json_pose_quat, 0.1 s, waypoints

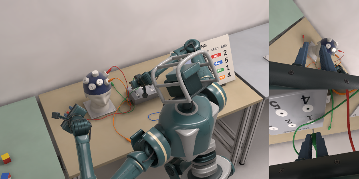R 531 -172 856, 68 -18 -71, 25 97 -1, 11. L 375 375 1133, 86 -31 -42, -1 -82 58, 27. Base. Camera -547 860 2116, 55 -52 -66, -71 -70 -3
{"right": {"position": [0.531, -0.172, 0.856], "rotation": [0.375, 0.115, 0.918, -0.050], "gripper": 0.011}, "left": {"position": [0.375, 0.375, 1.133], "rotation": [0.266, 0.830, 0.142, 0.470], "gripper": 0.027}, "base": [0.000, 0.000, 0.000]}

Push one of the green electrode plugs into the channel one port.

{"right": {"position": [0.535, -0.177, 0.846], "rotation": [0.373, 0.118, 0.919, -0.047], "gripper": 0.000}, "left": {"position": [0.375, 0.375, 1.134]}, "base": [0.000, -0.001, 0.000]}
